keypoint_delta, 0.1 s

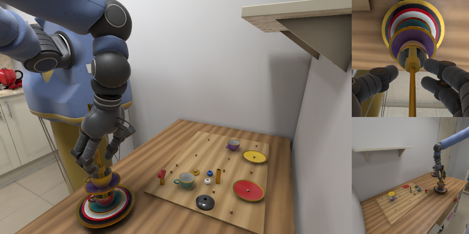R -214 290 456, -30 94 17, -51 0 -86, 36, tips 0 -30 177, 15 28 178, -15 28 178. Base. Camera 475, 0 35 94, 100 1 0

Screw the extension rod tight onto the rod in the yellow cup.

R503511511480501489504501469t500500500i500500500m500500500 B500500500
